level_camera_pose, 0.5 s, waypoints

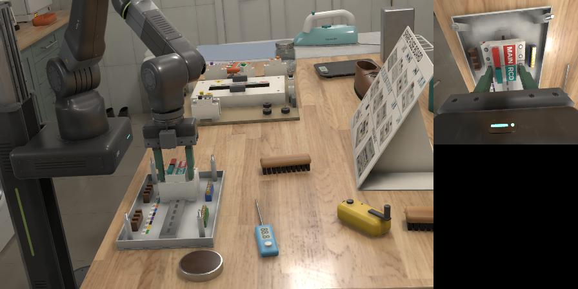R -140 531 1139, 0 100 -1, 100 0 -9, 54. Base. Camera 1460, -4 38 92, 100 10 0
R465633535500600499600500491054 B500500500

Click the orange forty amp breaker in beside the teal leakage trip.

R465632535500600500600500491051
